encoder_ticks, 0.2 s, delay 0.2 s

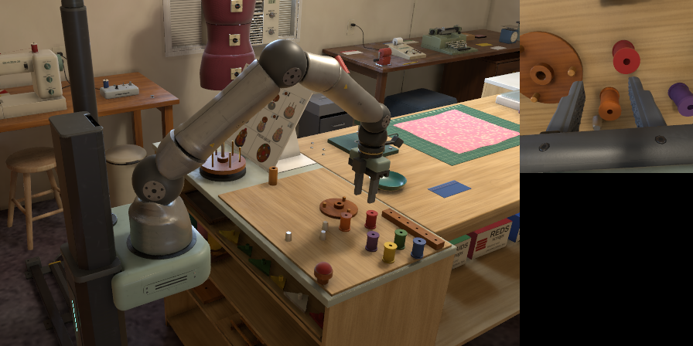R joints 31 40 31 92 -24 55 8, 593 -93 101, -1 0 -100, 0 -100 0, 44. Torso joints 565. Base. Camera -342 -1039 786, 48 76 -44, 85 -52 3
2402,2507,2402,3092,1777,2674,2136,44,565,0,0,2048

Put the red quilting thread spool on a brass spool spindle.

2408,2543,2387,3059,1766,2668,2113,44,565,0,0,2048
